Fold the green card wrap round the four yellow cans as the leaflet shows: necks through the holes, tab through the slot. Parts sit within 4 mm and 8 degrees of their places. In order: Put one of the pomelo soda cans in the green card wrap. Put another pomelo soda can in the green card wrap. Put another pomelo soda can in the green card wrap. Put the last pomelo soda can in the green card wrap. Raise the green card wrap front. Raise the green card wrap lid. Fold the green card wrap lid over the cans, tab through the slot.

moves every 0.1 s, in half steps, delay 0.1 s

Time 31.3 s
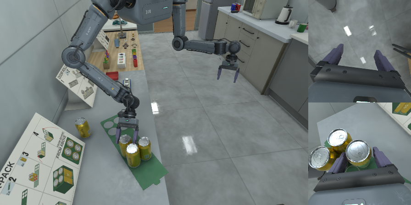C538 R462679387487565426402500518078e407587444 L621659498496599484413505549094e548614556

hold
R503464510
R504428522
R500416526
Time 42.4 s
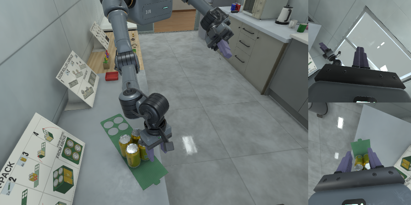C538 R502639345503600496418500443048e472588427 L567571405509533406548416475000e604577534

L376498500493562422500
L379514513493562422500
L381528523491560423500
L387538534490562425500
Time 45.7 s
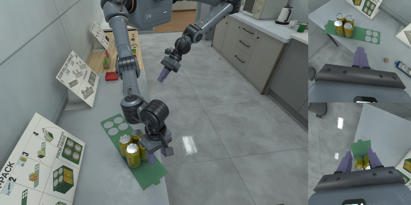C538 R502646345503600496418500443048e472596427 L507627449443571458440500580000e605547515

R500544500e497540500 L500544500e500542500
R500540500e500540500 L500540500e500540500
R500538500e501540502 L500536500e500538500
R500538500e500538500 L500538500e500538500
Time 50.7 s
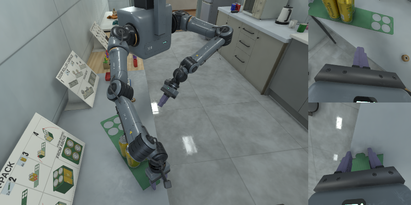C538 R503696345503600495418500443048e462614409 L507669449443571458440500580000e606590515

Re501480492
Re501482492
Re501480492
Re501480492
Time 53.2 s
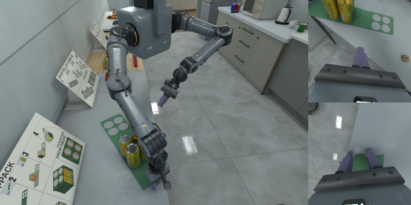C538 R502698345503600496418500443041e463605406 L507669449443571458440500580000e606590515

R501504502499500498496
hold
R501504502500500500496
hold
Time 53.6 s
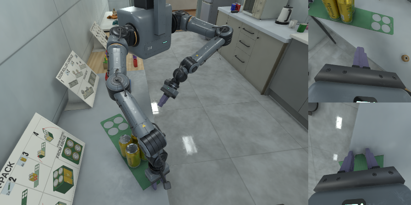C538 R502698345503600496418500443034e463605406 L507669449443571458440500580000e606590515

R501504502500500500496
hold
R501504502500500500496
hold
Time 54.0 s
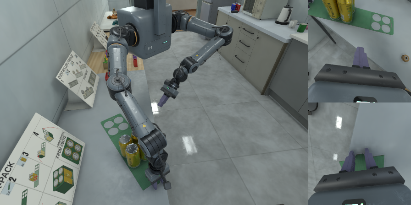C538 R502698345503600496418500443031e463605406 L507669449443571458440500580000e606590515

R501504502500500500496
R501502502
R502498503499500498500
R502490503498500497505
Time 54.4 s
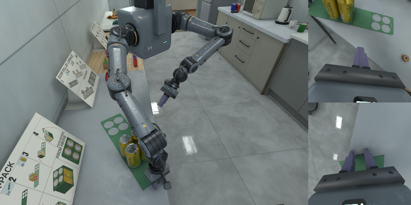C538 R502698345503600496418500443031e464605406 L507669449443571458440500580000e606590515

R501480504496500498500
R498472504495500496500
R498464507494500495500
R495456509492500493500
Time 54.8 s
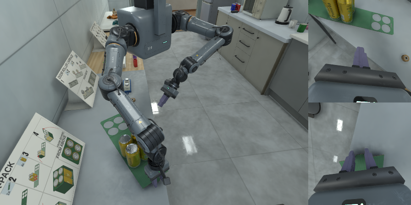C538 R502693346505599491418499443031e455604405 L507669449443571458440500580000e606590515

R491452515491500492500
R487450520491500492500
R484450525491500492500
R482454529490500493500
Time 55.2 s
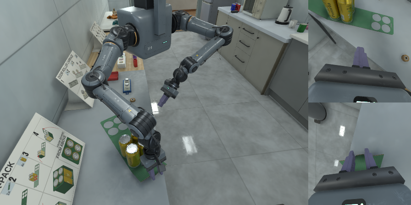C538 R500682349511598483418500443031e439600406 L507669449443571458440500580000e606590515

R479458531490500493500
R477464535491500492500
R474468538491500492500
R474474538490500493500
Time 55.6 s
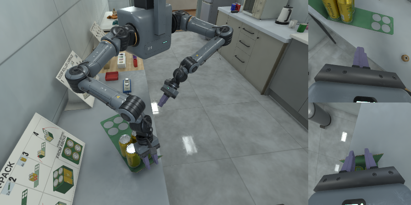C538 R495673356518595475418500443031e423596410 L507669449443571458440500580000e606590515

R477482535491500495500
R484490525495500496512
R493496513
hold
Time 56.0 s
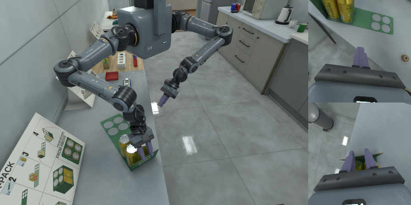C538 R491670363521592468418500443031e411591415 L507669449443571458440500580000e606590515

hold
hold
hold
hold
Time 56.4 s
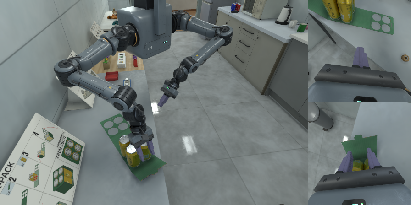C538 R491670363521593469418500443043e411591415 L507669449443571458440500580000e606590515

hold
R491466505503500500496
R478436514
R456448534502500503500
R433478557505500504500
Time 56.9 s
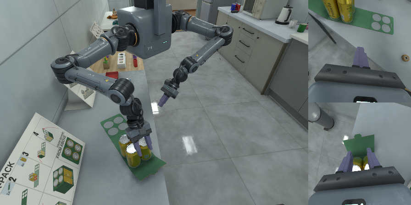C538 R489662364521593470418500443043e408588416 L507669449443571458440500580000e606590515

R424494569505500504500
R421498571506500505496
R422498570508500504500
R424500569507500502496
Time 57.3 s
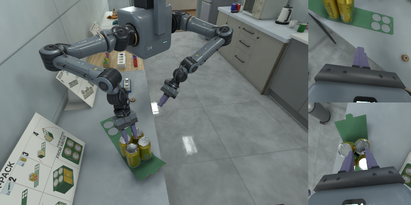C538 R471659380518595474418500443035e395578426 L507669449443571458440500580000e606590515

R422506570505500504500e450452569
R424514569505498504496
R430526566507498502500
R433540567505500504497
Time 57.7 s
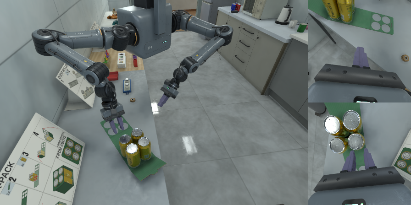C538 R456661394516596477418500443027e384567442 L507669449443571458440500580000e605590515

R438552563504500502500
R442562560504500502500
R444566555504500502500e491492527
R447568553504500502500
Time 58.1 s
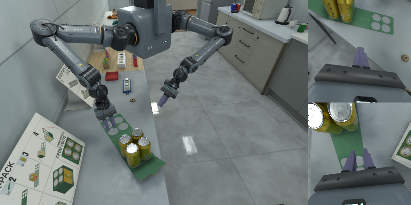C538 R440674410513597481418500443024e380560452 L507669449443571458440500580000e605590515

R454568548
R462568539501500502500
R478566524501500502500
R492560509
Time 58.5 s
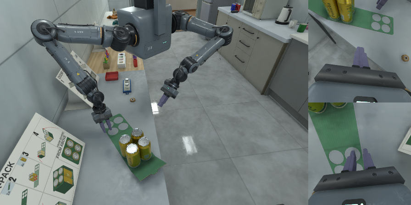C538 R431689419512598483418500443024e379561453 L507669449443571458440500580000e606590515

R498542501
R500524500
R500512500
R500506500
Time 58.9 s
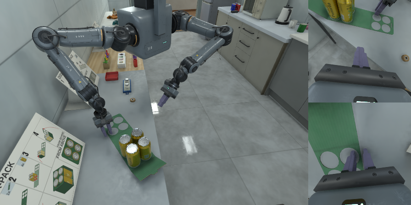C538 R430698420512598483418500443024e381566446 L507669449443571458440500580000e606590515

R500504500
hold
hold
R500504500500500500496
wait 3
R500504500500500500496
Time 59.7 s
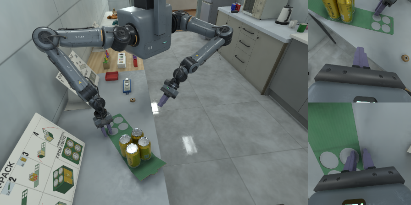C538 R430698420512598483418500443023e381567446 L507669449443571458440500580000e606590515

R500504500500500500496
hold
R500504500500500500496
hold
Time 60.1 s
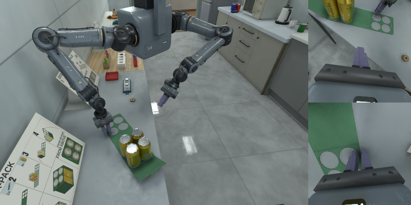C538 R430698420512598483418500443016e382567446 L507669449443571458440500580000e606590515

R500504500500500500496
hold
R502504499500500500497
hold
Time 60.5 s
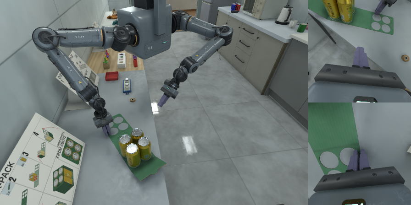C538 R430698420512598483418500443009e382567446 L507669449443571458440500580000e606590515

hold
R502502499
R500496500500500500500
R502486499501500502500
R502474499505500504500
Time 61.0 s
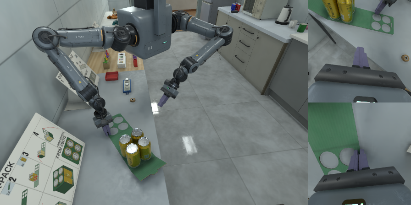C538 R430697420511598484418500443006e381566446 L507669449443571458440500580000e606590515

R505462496508500504500e494488515
R507452492509500505500e494488515
R510444487510500507500e496492511
R515438481512500509500e502496499
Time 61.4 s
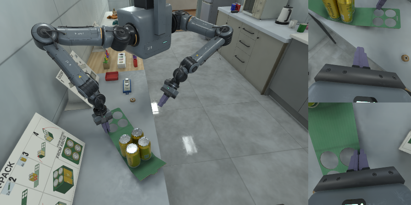C538 R431688419507599491418500443006e381564448 L507669449443571458440500580000e606590515

R519436473512500509500
R523438465512500509500
R528444458513500510500
R532448453515500509500
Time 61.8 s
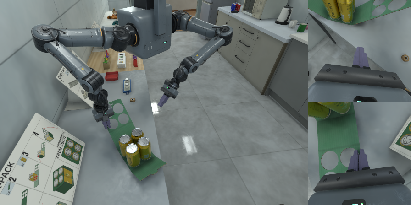C538 R435675414500600500418500443006e382564445 L507669449443571458440500580000e606590515

R532456453512500509500
R528468458509500508500e534524449
R526476462509500505500e535514453
R521482469508500504500e534504462
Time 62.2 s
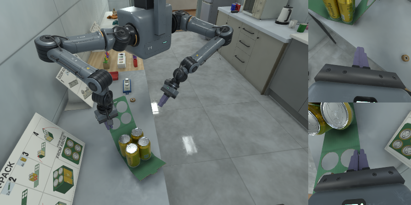C538 R442665403492599511418500443006e389571434 L507669449443571458440500580000e606590515

R515490476505500504500e526494472
R511494484e523490480
R511494484501500502500e524488482
R509494483504500502500e525484480
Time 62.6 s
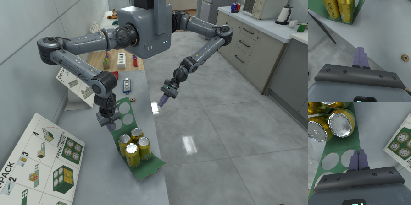C538 R445662399490598515418500443006e395571427 L507669449443571458440500580000e605590515

R511494484504500502513e525488480
R507496490e514492489
Re503498498
hold
